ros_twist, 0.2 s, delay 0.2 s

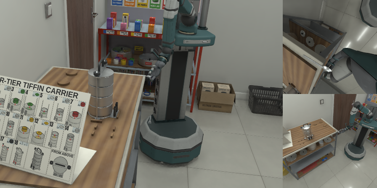R 408 -366 902, 76 -65 0, -8 -9 -99, 17, tips 16 31 124, 21 63 125, 4 62 125. Base. Camera 2043 -869 1620, -86 24 -45, 24 97 6

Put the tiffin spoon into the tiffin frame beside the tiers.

twist: {linear: {x: 0.000, y: 0.000, z: 0.000}, angular: {x: 0.00, y: 0.00, z: 0.00}}
gripper: {position: 0.008}
thumb: {thumb_x: 0.000, thumb_y: 0.000, thumb_z: 0.000}
index: {index_x: 0.000, index_y: -0.008, index_z: 0.000}
middle: {middle_x: 0.000, middle_y: 0.000, middle_z: 0.000}
cmd_vel: {linear: {x: 0.000, y: 0.000}, angular: {z: 0.00}}
